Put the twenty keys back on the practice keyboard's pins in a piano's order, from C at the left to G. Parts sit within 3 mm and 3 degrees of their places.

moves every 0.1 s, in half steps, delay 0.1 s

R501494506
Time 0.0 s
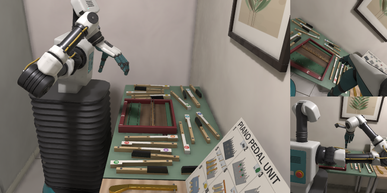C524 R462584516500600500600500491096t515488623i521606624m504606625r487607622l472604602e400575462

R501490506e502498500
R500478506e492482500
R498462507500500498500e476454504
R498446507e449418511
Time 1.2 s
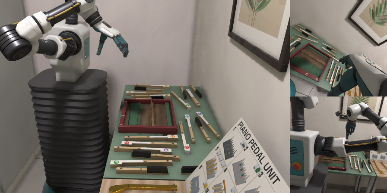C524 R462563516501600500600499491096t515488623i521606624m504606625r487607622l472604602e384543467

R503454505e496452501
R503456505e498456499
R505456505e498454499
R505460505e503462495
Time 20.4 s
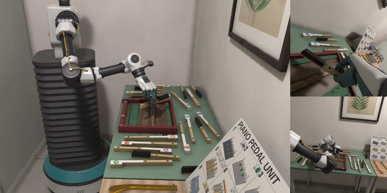C524 R505633539502600496571496430007t515535624i524557626m507557626r490543556l478542551e406599546

R519496551500416500500
R520496549500414498500
R520496549501416498500
R520496547502416500500
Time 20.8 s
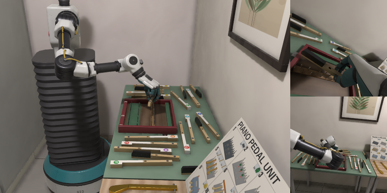C524 R509633548504600497598496479007t515535624i524557626m507557626r490543556l478542551e403586538

R520496547502420500500
R519496545500420498500
R517496545500420498500
R517496545500418498500
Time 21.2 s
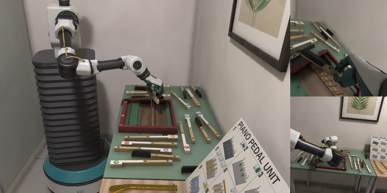C524 R512633557505600500595496532007t515535624i524557626m507557626r490543556l478542551e408586539

R518496549502416500500
R518496549502414500500
R518496549500414500500
R518496547500416498500
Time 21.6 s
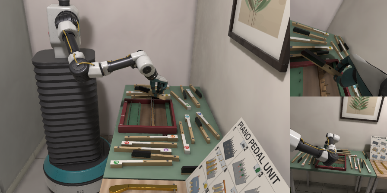C524 R516633565504600503564495577007t515535624i524557626m507557626r490543556l478542551e422595550

R517498545500420498500
R514506540500432498500
R510518531500448500500
R502524518498468500500
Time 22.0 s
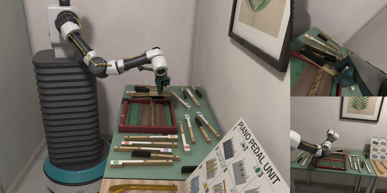C524 R520634574503600506517494598007t515535624i524557626m507557626r490543556l478542551e441596566

R498522509
R496512501498496500500
R496504501
hold
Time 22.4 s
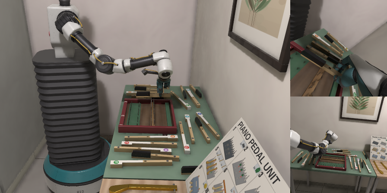C524 R521638576502600506503494600007t515535624i524557626m507557626r490543556l478542551e447594572

hold
hold
R496502501500500498500
R494508501
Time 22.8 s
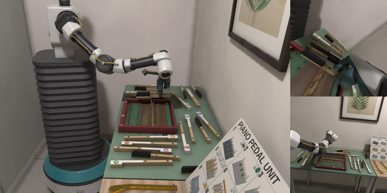C524 R521639576502600506503494600007t515535624i524557626m507557626r490543556l478542551e447594573

R494512501
R496510501500500498500
R496510501
R496510501499500496500
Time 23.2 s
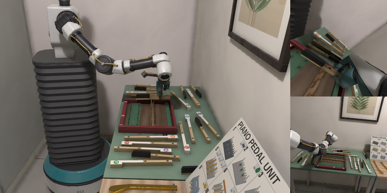C524 R520642576503600505503494600007t515535624i524557626m507557626r490543556l478542551e446595573

R497512503501500496500
R496514501500500494500
R496514501
R496512501499500496500
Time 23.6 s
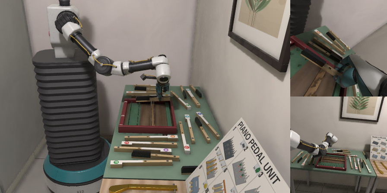C524 R520645576506600506502494600007t515535624i524557626m507557626r490543556l478542551e445597572

R497508503499500496500
R497506503499500496500
R497502503
hold
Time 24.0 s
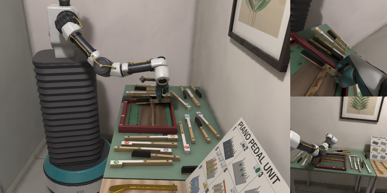C524 R520647576508600505502495600007t515535624i524557626m507557626r490543556l478542551e444598572

hold
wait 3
R496496501t502512497i498494498m499495498
Rt501504499i499498499m500498499
Rt500499500i500501500m500501500
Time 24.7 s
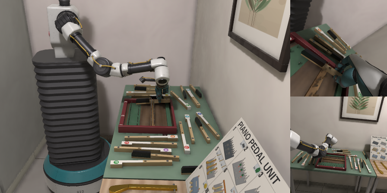C524 R520647576508600505502495600008t515534625i524557626m506557626r490543556l478542551e443598572

Rt500497500i501503500m500503500
Rt500496500i500504500m500504500
hold
Rt500499500i500503500m500503500r500499502l500499502
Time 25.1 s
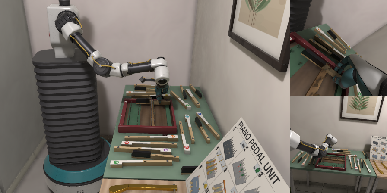C524 R520647576508600505502495600015t515531625i524561626m507561626r490543556l478542551e443598572

Rt500501500i500501500r500498506l501497503
Rr500499505l501498505
Rr500499503
R499494502r500498504l500500502
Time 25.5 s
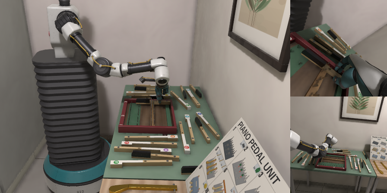C524 R520647576508600505502495600017t515531625i524562626m507563626r490541561l479539555e443598572

R499482502m500499500l500500502
R497468503t500499500i500502500m500501500r500499503
R497448511l500500502
R494436524r500501501
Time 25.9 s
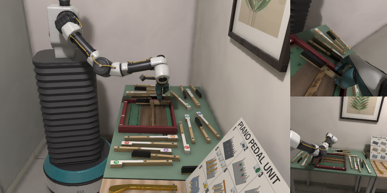C524 R520644576508600505502495600018t515531625i524563626m507563626r490539564l478539558e443598571

R493448553500502502500r500501501l501500502
R492472582499504504500
R491490612499506504500r500500501
R490494626499506504500
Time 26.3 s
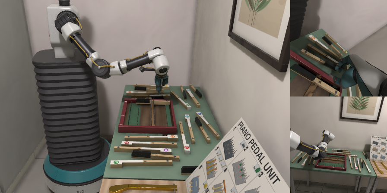C524 R519636587507600505504495600019t515530625i524564626m507564626r490540566l479539560e442600572

R488496633500508506500
R487498631500508506500
R487506629501506504500
R489518622501506504500t500501500i500498500m500498500
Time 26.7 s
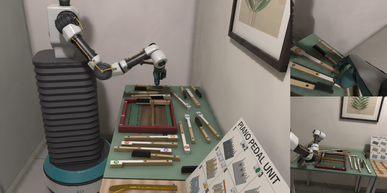C524 R517636612503600504509496599019t515530625i524564626m507564626r490540566l479539560e441609586

R492536601
R494550576499504502500
R494546543499502502500
R497528519
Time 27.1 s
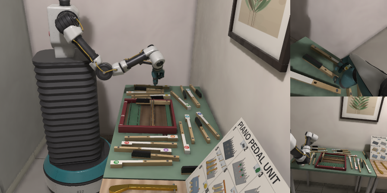C524 R516644630501600504512496599016t515531625i524562626m507562626r490540566l479539560e439614602

R497510505
hold
hold
hold
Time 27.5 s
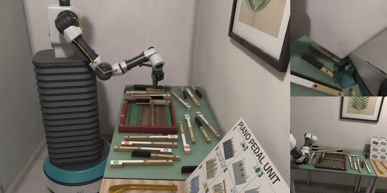C524 R516647632501600504512496599016t515531625i524562626m507562626r490540566l479539560e439615605

hold
R498506500t500498500i500502500m500502500
R500514500
R500526500
R500528502
R499530502
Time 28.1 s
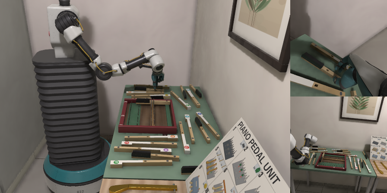C524 R516650631501600504512496599020t515529625i524564626m507564626r490540566l479539560e438615605

R499522502
R498514500
R498506500
hold
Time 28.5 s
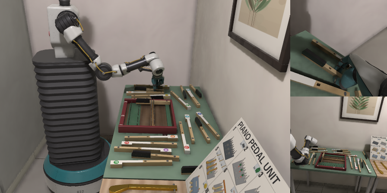C524 R516655631500600504512496599020t515529625i524564626m507564626r490540566l479539560e438616606

hold
R499496502
Rt500507500i500494500m500494500
hold
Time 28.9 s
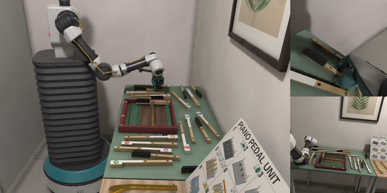C524 R516656631501600504512496599020t515529625i524564626m507564626r490540566l479539560e438616606

Rt500507499i500493499m500493499
Ri500493499
Rt500505498i499497499
Rt501511497i499496499m499496498r500500498l500500498
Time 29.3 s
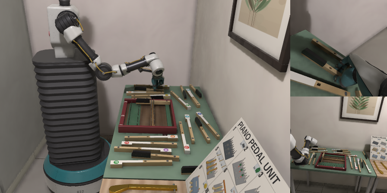C524 R516656632501600504512496599009t515534625i524557626m507558626r490540566l479539560e438616606

Rt501517495i498495498m499493497r500500497l500500497
Ri499494497r500500497
R498492500i499492497m500492496r500500497l501500497
R498482500r500500497
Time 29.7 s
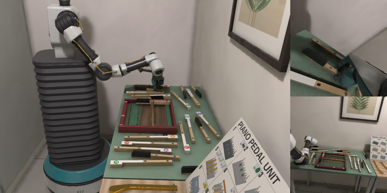C524 R516656632501600504512496599008t515536625i524558625m506558626r490540563l479539557e438616606

R498462500r500500497l501501498
R499438502r500500497l500500498
R499426502
R498428500t502516495r500501497l500500498
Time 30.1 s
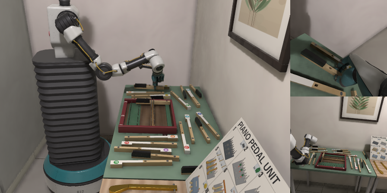C524 R516648632501600504512496599007t515535625i524557625m507558626r491540560l479539554e438615605

R496448501
R498472500
Rr499501499l500501499
hold
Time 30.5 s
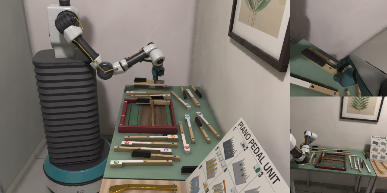C524 R516640631501600504512496599007t515535625i524558625m507558626r491541557l479540552e440614605

hold
R497480495r500501499l500501499
R497466480
R501458446501500498500
R503464413500498498500
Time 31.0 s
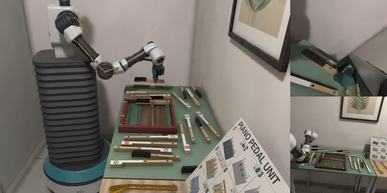C524 R516637630501600504512496599007t515535625i524558625m507558626r490542556l478541551e441613603

R505476381500496498500
R505488365500494498500
R505496354499494496500
R505496354499494496500
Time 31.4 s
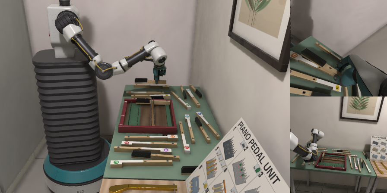C524 R518633609502600504510496599007t515535625i524558625m507558626r490542556l478541551e442608586

R506496358499496496500
R507498362497496497500
R504510386498496499500
R501520413498496499500
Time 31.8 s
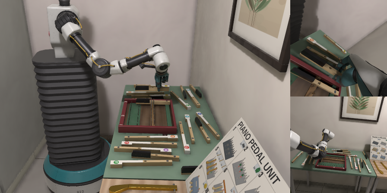C524 R519633581504600503507496600007t515535625i524558625m507558626r490542556l478541551e442598570

R498526451
R499522480
R497512497
hold
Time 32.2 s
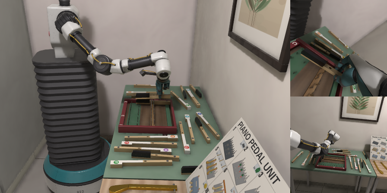C524 R520638569505600503505497600007t515535625i524558625m507558626r490542556l478541551e445594569

hold
hold
hold
R499502502
R499508502500498500500
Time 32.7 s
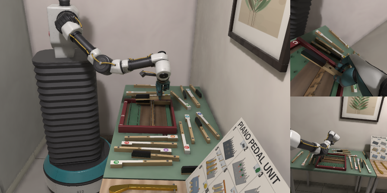C524 R520639569505600502505497600007t515535625i524558625m507558626r490542556l478541551e445594569

R499512502
R497510503
R496508501499500496500t503516494m499493497r500501500
R494506501499500494500
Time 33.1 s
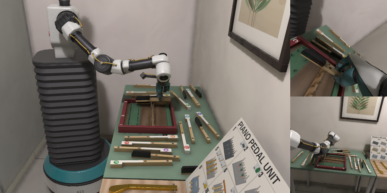C524 R520642569505600503504497600007t515535625i524558625m507558626r490542556l478541551e446594570

R494506501498500490500
R494508501500500490500
R494506501
R496504501500500494500
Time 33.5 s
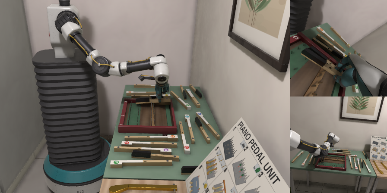C524 R520644569510599502504498600007t516535624i525558625m507558626r490543556l478541551e442596568

R495502503
R495504503500500494500
hold
hold
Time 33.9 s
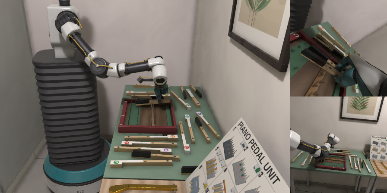C524 R520645569513599502504497600007t516535624i525558625m507558626r490543556l478541551e440598567

hold
hold
hold
Rt501508498i499496499m500496499
Rt500501500i500500501m500499500
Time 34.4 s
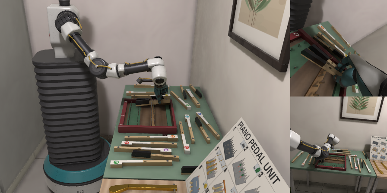C524 R519646569514599502504497600008t516535624i525558625m507558626r490543556l478541551e439598567

Rt500498500i500502500m500502500
Rt500496499i500504499m500504499
hold
Rt500498500i500503500
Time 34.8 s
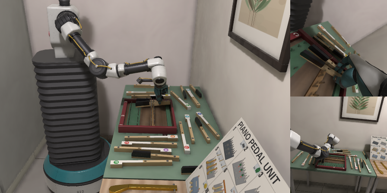C524 R519646569514599502504497600014t516532624i525561625m507561625r490543556l478541551e439598567

Rr500499502l500500503
Ri499500500r500498506l500499503
Rt500501500m499500500r500499504l501498506
Rl500499504
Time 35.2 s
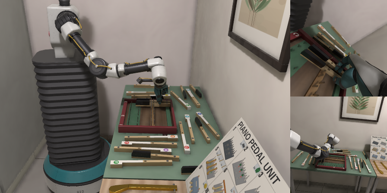C524 R519646569514599502504497600017t515531625i524562625m507562625r490541560l478541554e439598567

R498490500r500500502l500500503
R496476501l500500502
R495460505t500498500i500502500m500502500r500500502
R489446515498498500500r500500502
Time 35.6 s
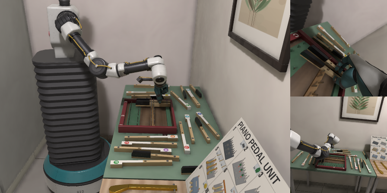C524 R519643569514599502504497600016t515531624i524562625m506562625r490541563l478540558e439598566

R478450534499496502500r500500502l501500501
R461468559500494506500r500500502
R445490586502492510500
R436498605503490512500r500499501
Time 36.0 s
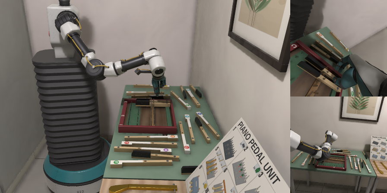C524 R515636577512599502501498600020t515530624i524564625m506564625r490541565l479540559e436599564

R433502612501490512500r500499501
R433510612501490512500
R439526602501490512500t500503500i500499500m500499500
R452546580500492508500t500508498i500497499m500497499r500500498l500500499
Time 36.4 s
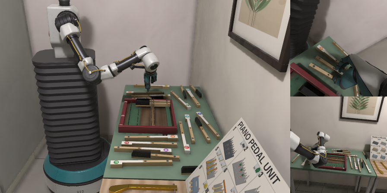C524 R502638598504600503495497600020t515530624i524564625m506564625r490540566l479540559e429607567

R468550551500494506500t500503500i500499500m500499500r499500500l500499500
R482540527t500506498i499497499m500497499r500500499l500500499
R492520510t500499500i500501500m500499500r500500501l500500501
R497508503t500496501i500500501m500500501
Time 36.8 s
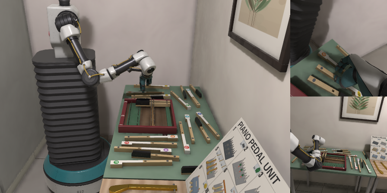C524 R496646607500600503491497600011t515536623i523561625m506562625r490540565l479539558e425615576

Rm500501501
hold
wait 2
R499504502t500498500i500502500m500502500
R498514500502500500500
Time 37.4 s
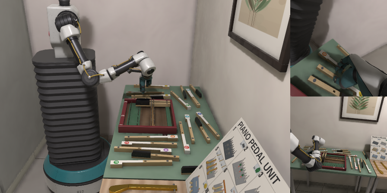C524 R496647607500600503491497600016t515531625i523562626m506562626r490540566l479539559e425616577

R498524500m500502500
R500528500
R500528502
R499522502
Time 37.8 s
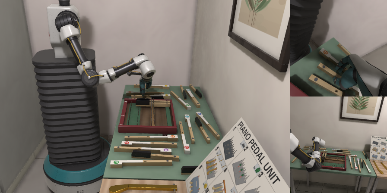C524 R496652607500600504491496600020t515529624i523564626m506564626r490540566l479539559e424616578

R499514502
R499506502500500500500
hold
hold
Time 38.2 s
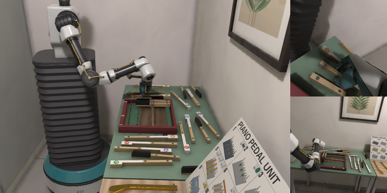C524 R496656607500600504491496600020t515529624i523564626m506564626r490540566l479539559e424617579

hold
Rt500506500i500494500m500495500
hold
Ri500493500m500494500
Rt500503500i500495500m500494500
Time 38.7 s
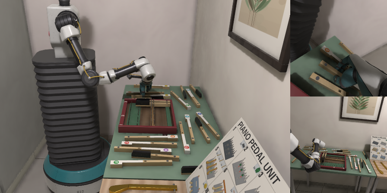C524 R497656607500600504491496600011t515534625i524560626m506560626r490540566l479539559e424617579

Rt500500499i500498499m500497499
Rt500507498i499496498
Rt501514496i499494498m500497498r500500497l500500497
Rt502518494i499492497m500495497l501500497
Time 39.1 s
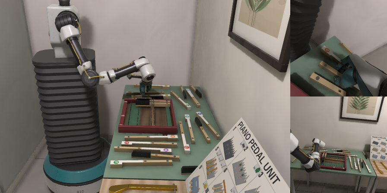C524 R497656607500600504491496600010t515533625i524558626m506558625r490540566l479539559e424617579

R498490500t502516495m500494497r500500497
R498482500i498491497m499493497r500500497l501501498
R498462500l500500498
R499438502r500500497l500500498
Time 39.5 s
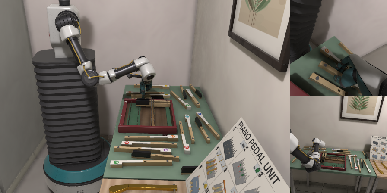C524 R496654607500600504491496600008t515535624i524558626m506558625r490540562l479540556e424617579

R499424502r500500497l500500498
R497428503
R497450503r500501498l500501498
R498472500
